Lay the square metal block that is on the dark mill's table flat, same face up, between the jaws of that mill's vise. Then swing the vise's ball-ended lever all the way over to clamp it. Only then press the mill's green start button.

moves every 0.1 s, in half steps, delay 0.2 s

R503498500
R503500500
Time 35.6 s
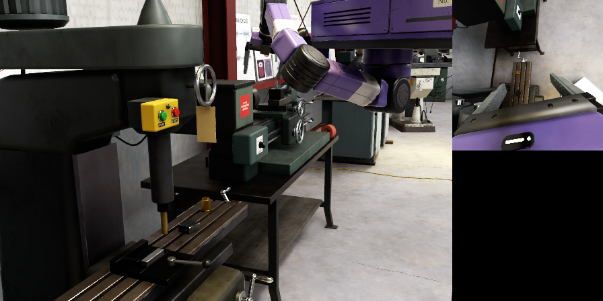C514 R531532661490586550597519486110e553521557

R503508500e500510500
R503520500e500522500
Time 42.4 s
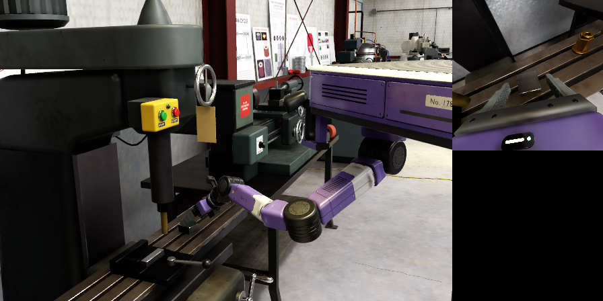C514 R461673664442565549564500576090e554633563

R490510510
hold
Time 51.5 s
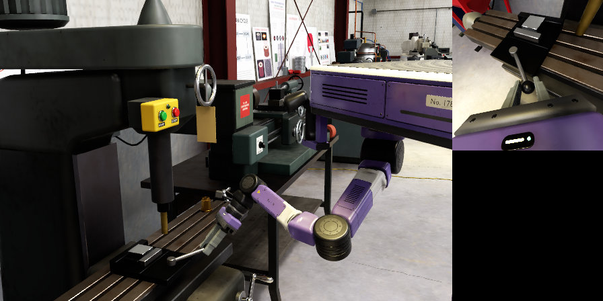C514 R476673599437575479470501595032e571640548

R483498527e474478512
R483496527
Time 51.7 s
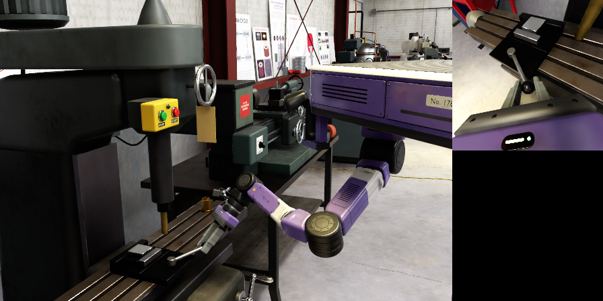C514 R474673602438574475464501593031e566638552

hold
hold
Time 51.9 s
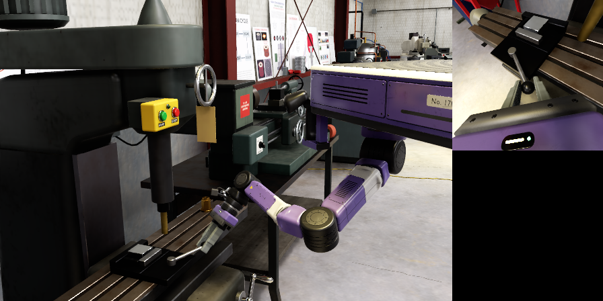C514 R474673602440575473461502592031e564635552

R488496521504510505505
R493496518504512505519
R497496512505514504500
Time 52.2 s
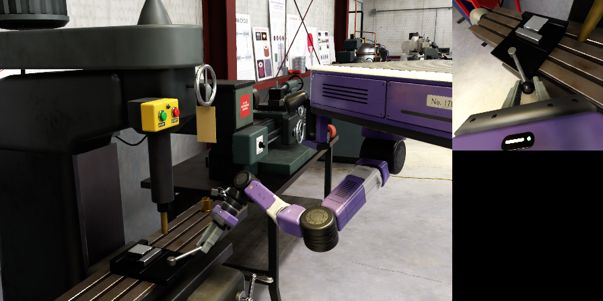C514 R474673602440575473461502592031e564635552

R505498496503510500506
R506498495501506502500
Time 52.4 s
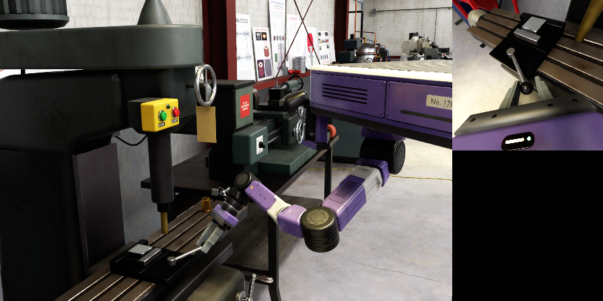C514 R473673604438574475464501593049e564635552

R506494498
R510474500
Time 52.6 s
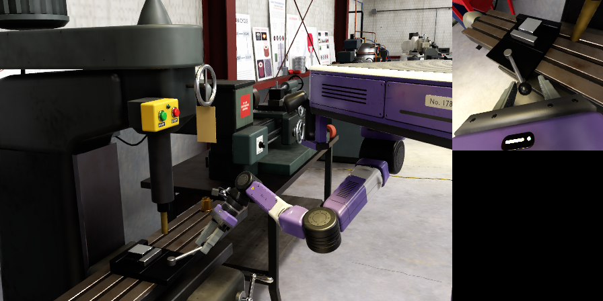C514 R474673604437575478468500595055e566635550

R515450504500500500497
R519428499500502500500
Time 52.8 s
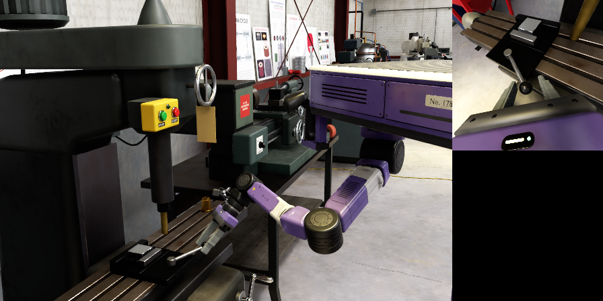C514 R474673603436574479469500595055e567635549

R519412489501504502500
R514404472502508503492
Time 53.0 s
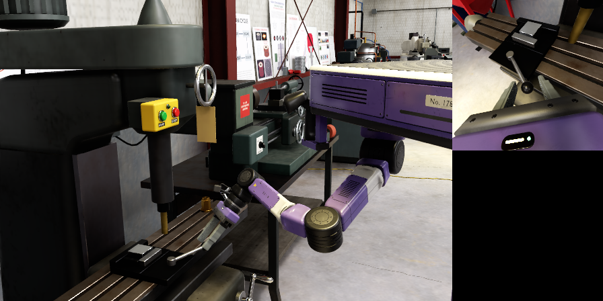C514 R475668603436574479469500595055e566633548

R508406460504510505483
R502410449503512508500
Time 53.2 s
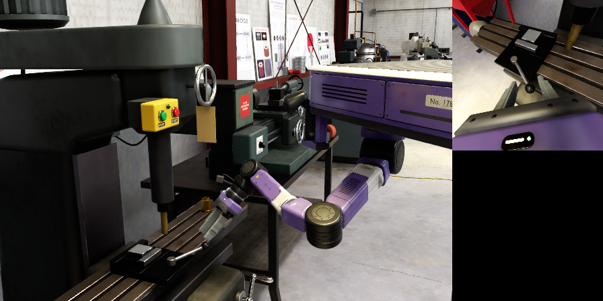C514 R477658602435574481470499596052e566629546

R499412444503514508490
R497412442505516506500
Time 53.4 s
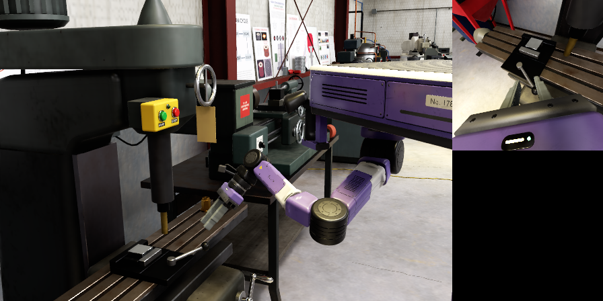C514 R478648598433573484474498597035e569624542

R497412442503516508493e548464460
R499410444503514510500e546466464
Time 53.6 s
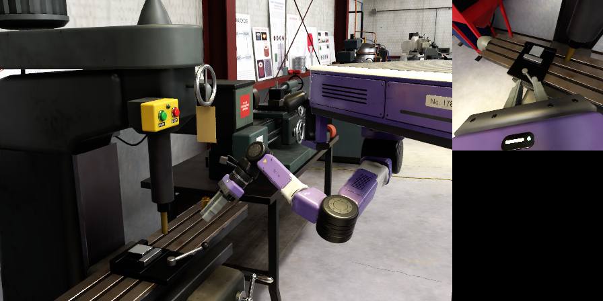C514 R478639592431571489480496598025e574621537

R496408448504514512493e542470469
R494406452502516513500e537474476
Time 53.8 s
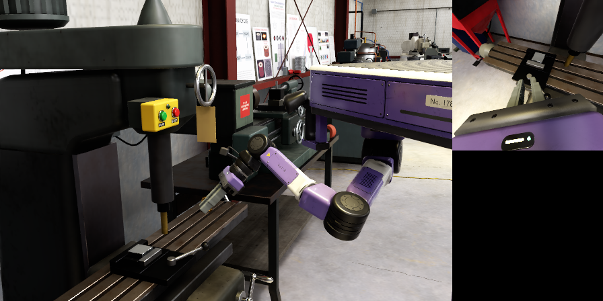C514 R477629585428569494486494599018e579617532

R494402455502516516500
R493400460501516519500
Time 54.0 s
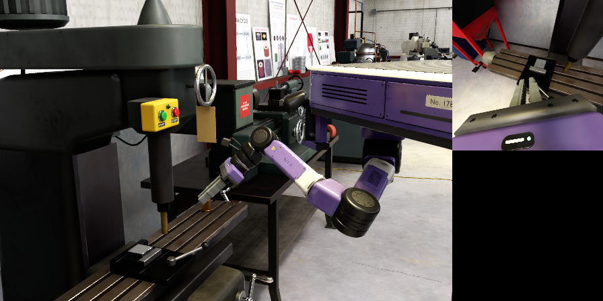C514 R477619579425566499491492599011e584613529

R493398463501516522496
R492394469501516524500
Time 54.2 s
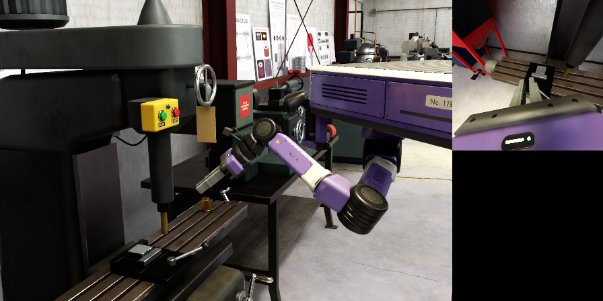C514 R476608574421562504498491600011e587610527

R490392473499518526500
R489392476499518528500
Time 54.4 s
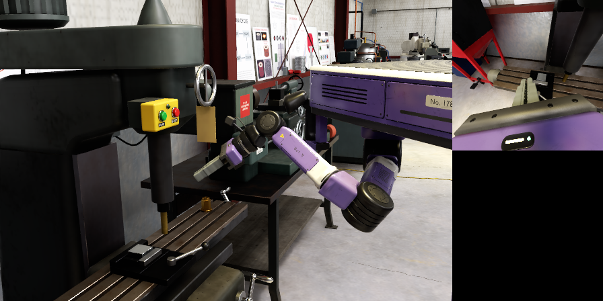C514 R475597570417555510505491599003e590608525

R490392480500516530495
R491390482500516530500
